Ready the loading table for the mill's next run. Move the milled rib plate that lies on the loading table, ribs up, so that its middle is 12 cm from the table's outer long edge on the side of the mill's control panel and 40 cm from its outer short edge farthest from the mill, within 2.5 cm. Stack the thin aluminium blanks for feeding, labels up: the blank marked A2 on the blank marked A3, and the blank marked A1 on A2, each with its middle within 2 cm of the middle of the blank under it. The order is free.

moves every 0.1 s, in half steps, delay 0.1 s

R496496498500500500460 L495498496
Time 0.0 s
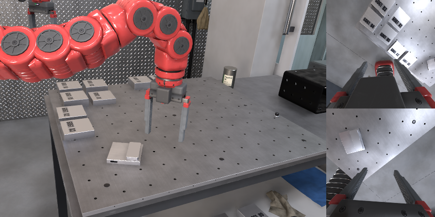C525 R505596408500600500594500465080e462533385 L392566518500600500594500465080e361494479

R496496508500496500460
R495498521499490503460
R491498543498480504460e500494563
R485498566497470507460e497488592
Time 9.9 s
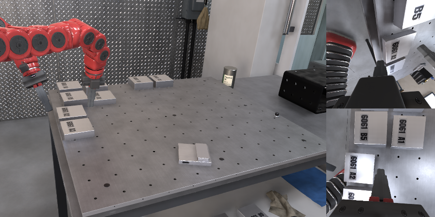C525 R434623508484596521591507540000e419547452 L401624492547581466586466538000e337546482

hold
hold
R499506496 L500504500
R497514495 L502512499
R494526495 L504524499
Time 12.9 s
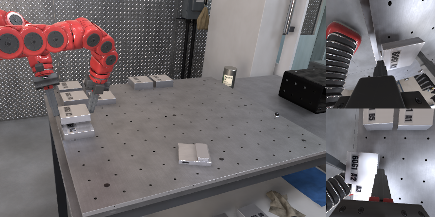C525 R440621489473595516590518540000e424544442 L413621476533585460590484540000e355538476

R510506447495496513500 L531504452
R502508472 L517504476
R498504487 L507502488
R503500498e532482515 L495498493e493504497
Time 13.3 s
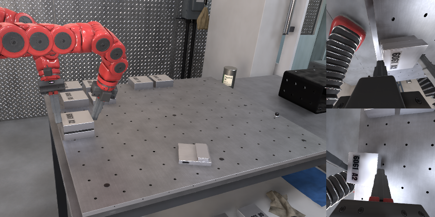C525 R444623479467593514588525540000e430544439 L417622466526586456591494541000e364537472

R509496503e534478518 L487496492e479506497
R515494504 L482494491e470510499
R515494504498500501500 L479496490e473510499
R512494504 L485496493500500500500e481512501
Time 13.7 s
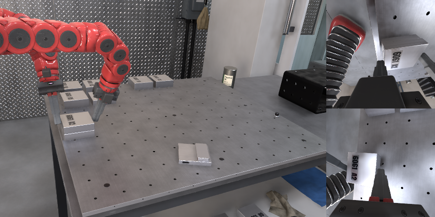C525 R445624480465593512587527540000e434542440 L416623465526586457591493542000e362537471

L491498494
hold
hold
hold
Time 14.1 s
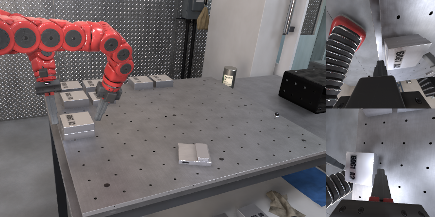C525 R447624480465593512587528540000e436541441 L415622464526586457591493542000e359538471

hold
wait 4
R493496512504498495500 L491494511502500496500
R492496527508494490500 L480492528503500493500
R488496557514490481500 L461488560505500487500
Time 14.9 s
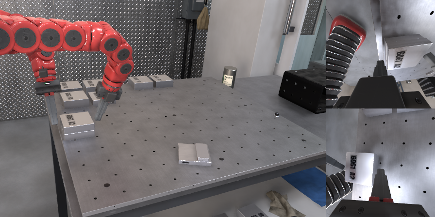C525 R447624480465593512587527540000e436541441 L415623464526586457591493542000e359538471

R483496582521486474500 L443486587508500483500
R482496605525484466500 L429484609510500476500
R480494620530482462500 L423482621512500475500
R482494629531480460500 L420480625512500472500
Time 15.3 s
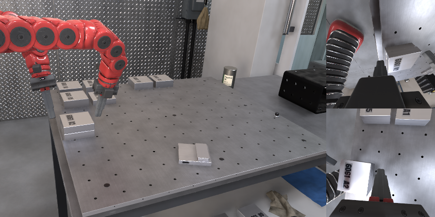C525 R445624491474595518587514547000e429541444 L408621475533586460590485541000e350539476

R482492633532480459500 L424480620512500475500
R484494637532480459500 L435484600510500479500
R482494636532480459500 L450490575509500484500
R481496632534480457500 L469494548
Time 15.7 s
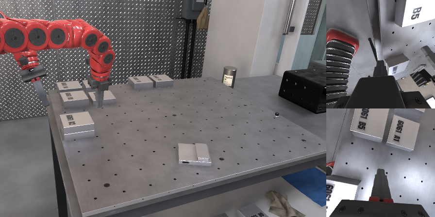C525 R443623510491595530582490556000e420544450 L397618493544583465587471540000e335542483

R477496622534480457500
R474492615535480459500 L493496507501500497500
R473494603532482461500
R479498582526486470500 L499496498
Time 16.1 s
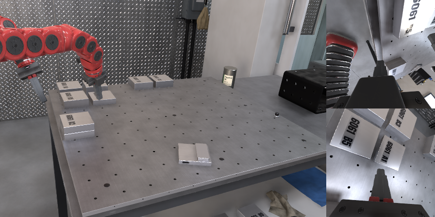C525 R440622530507589545571464561000e412551455 L393618499547582467586466539000e331545485

R484496565520490476500
R492496537514494485500
hold
hold
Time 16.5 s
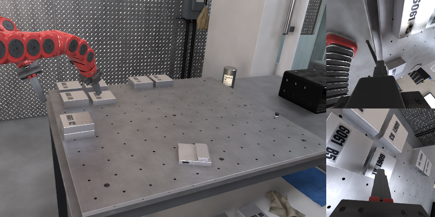C525 R437622541515583554561449561000e408554458 L393618500548581467585466539000e331545485

R499496498
R499496498502500499500
hold
hold
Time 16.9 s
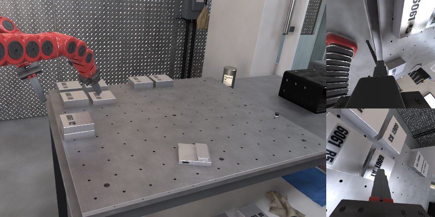C525 R437622542516581556560447560000e407555458 L393618500548581467585466539000e331545485

hold
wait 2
R500498493
R500498490
hold
